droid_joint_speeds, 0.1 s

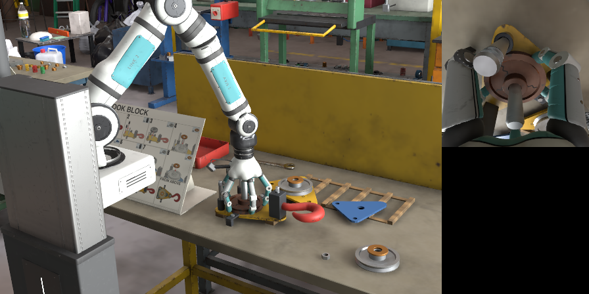R joints 29 33 123 1 24 -12, 434 -206 33, 0 0 -100, 95 -31 0, 96, tips 0 -59 146, 54 -17 146, 32 44 146, -32 44 146, -53 -18 146. Torso joints 697. Base. Camera -907 -1144 833, 74 57 -35, 59 -80 -4

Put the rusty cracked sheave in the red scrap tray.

[0.00, -0.29, 0.05, 0.00, 0.23, 0.00, 0.49, 0.000, 0.000, 0.000, 0.000, 0.000, 0.000, 0.000, 0.000, 0.000, 0.000, 0.000, 0.000, 0.000, 0.000, 0.000, 0.000, 0.000, 0.000, 0.00]
